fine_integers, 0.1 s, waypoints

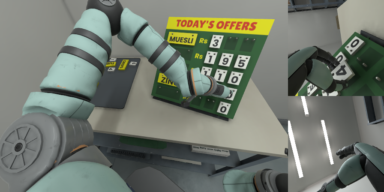R 289 -113 315, 15 44 89, 5 -90 44, 81, tips 13 -10 103, 18 89 104, 3 90 105. L 545 47 124, 75 16 -64, -21 98 0, 33, tips 12 -16 104, 18 -61 105, 4 -61 105. Base. Head 39 42. Camera 141 53 482, 46 47 -75, 62 -78 -10
28885,-11301,31533,-2417,-7082,-30353,8060,1264,-1039,10329,1782,8905,10425,342,8967,10526,54490,4743,12377,-2440,22586,1157,3264,1172,-1563,10421,1778,-6065,10526,386,-6110,10493,0,0,0,6799,7330

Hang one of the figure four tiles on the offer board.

28872,-11285,31536,-2490,-7144,-30368,8060,1258,-1031,10331,1785,8896,10429,337,8961,10529,55088,4591,12042,-2648,22094,1264,1907,1281,-3506,9934,1694,-4848,10226,337,-5374,10318,13,-1,-13,6710,7329
